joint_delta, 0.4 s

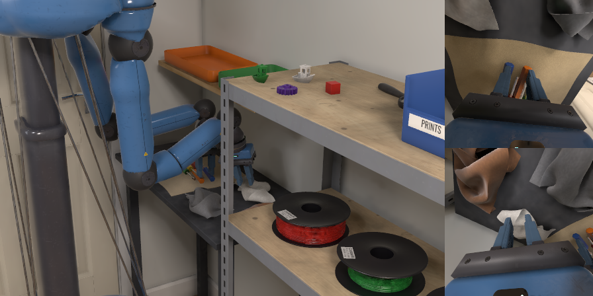R joints -5 -5 119 -1 -99 -38, 452 -187 83, 27 0 -96, -65 74 -18, 27. L joints -28 6 100 0 -106 113, 427 30 37, 0 0 -100, -100 10 0, 34. Torso joints 658. Base. Camera -527 -1724 899, 47 81 -36, 86 -50 0

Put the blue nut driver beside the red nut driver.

L509493527494489487540 B500500500
